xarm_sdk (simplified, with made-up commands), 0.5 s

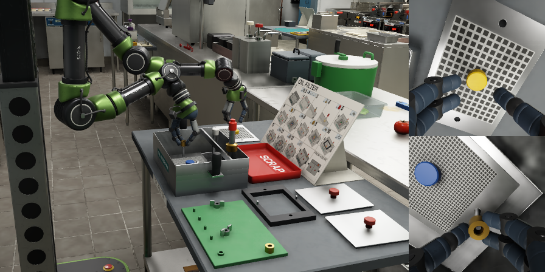R 410 -168 88, -2 1 -100, -72 70 2, 11, tips 0 -15 145, 12 14 147, -12 12 146. L 706 89 62, 0 0 -100, 96 27 0, 35, tips 0 27 146, 12 -25 146, -12 -25 146. Base. Camera -6 -1649 650, 30 90 -33, 95 -31 2
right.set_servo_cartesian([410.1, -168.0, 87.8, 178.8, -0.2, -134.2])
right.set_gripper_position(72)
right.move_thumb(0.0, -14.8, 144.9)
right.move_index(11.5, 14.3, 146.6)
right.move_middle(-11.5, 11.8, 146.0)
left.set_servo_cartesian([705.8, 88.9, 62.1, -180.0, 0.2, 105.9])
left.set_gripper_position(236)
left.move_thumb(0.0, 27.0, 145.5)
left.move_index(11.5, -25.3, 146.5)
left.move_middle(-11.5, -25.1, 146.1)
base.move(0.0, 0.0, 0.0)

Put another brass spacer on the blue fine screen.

right.set_servo_cartesian([410.3, -167.7, 45.3, 178.8, -0.2, -134.2])
right.move_thumb(0.0, -15.9, 144.9)
right.move_index(11.5, 15.3, 146.6)
right.move_middle(-11.5, 12.8, 146.0)
left.set_servo_cartesian([705.8, 88.9, 62.0, -180.0, 0.1, 105.9])
left.move_thumb(0.0, 27.2, 145.6)
left.move_index(11.5, -24.7, 146.4)
left.move_middle(-11.5, -24.3, 146.1)
